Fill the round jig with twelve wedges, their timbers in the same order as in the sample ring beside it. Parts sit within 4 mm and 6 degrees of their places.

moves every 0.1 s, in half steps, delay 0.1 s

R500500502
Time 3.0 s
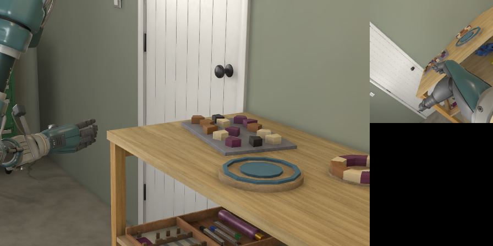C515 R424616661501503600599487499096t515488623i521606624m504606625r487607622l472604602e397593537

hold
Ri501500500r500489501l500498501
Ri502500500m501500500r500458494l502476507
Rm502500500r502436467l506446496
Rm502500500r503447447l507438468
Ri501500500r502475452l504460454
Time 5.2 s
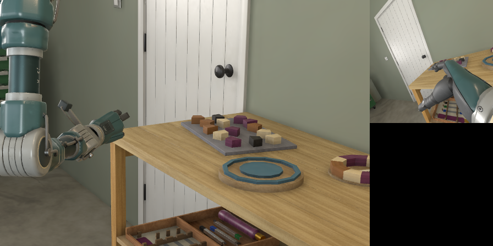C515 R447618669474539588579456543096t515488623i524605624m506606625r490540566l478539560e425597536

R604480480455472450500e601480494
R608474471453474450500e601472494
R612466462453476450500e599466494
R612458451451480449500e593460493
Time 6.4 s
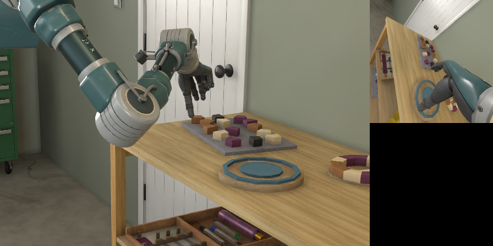C515 R511592636525596510519485597096t515488623i524605624m506606625r490540566l478539560e475575533

R534448454477504483500e526470493
R524460464482504486500e517476495
R511474478489502492500e511486496
R504486491
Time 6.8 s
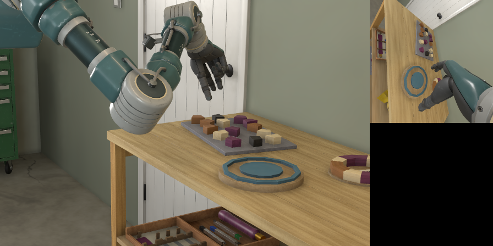C515 R520581626537593494521498598096t515488623i524605624m506606625r490540566l478539560e481569532

R498496498498500500500
hold
R498500502
hold
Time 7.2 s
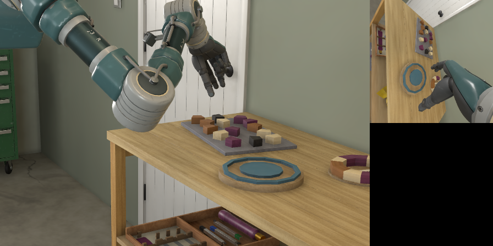C515 R521579624538592492521500598096t515488623i524605624m506606625r490540566l478539560e481568531

hold
hold
R495498503
R493498503
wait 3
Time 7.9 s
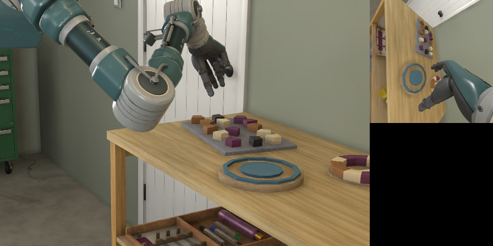C515 R520579624538592492521500598096t515488623i524605624m506606625r490540566l478539560e481568532

B501502500
B503509499
B505519498
B508530497
B512540496
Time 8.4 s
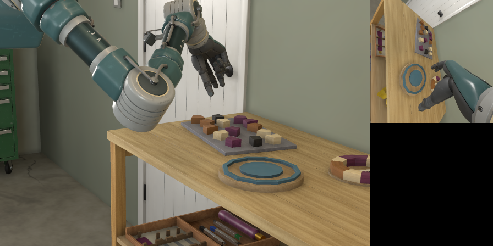C515 R520579626538592492521500598096t515488623i524605624m506606625r490540566l478539560e481568535

B515549496
B517556495
B518562494
B519566493
